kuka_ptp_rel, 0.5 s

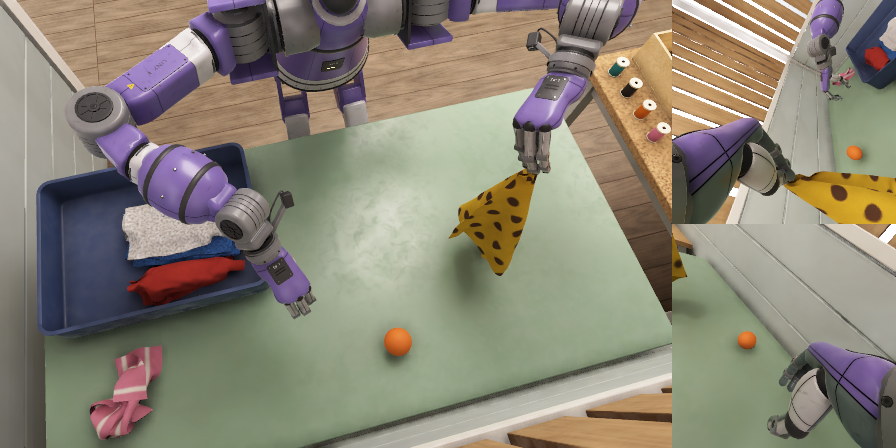R joints 130 61 -105 110 74 -52 35, 548 -203 173, 0 1 -100, 93 37 0, 42, tips 15 18 124, 21 75 125, 4 75 125, -12 76 122. L joints 139 75 -77 119 98 -55 -20, 498 212 406, 57 0 -82, -41 86 -29, 0, tips 11 -48 121, 21 -44 123, 2 -51 126, -12 -47 121. Torso joints 406. Base. Camera 766 -184 1040, -36 10 -93, 25 97 1

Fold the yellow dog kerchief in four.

R: GRIP(42.7)
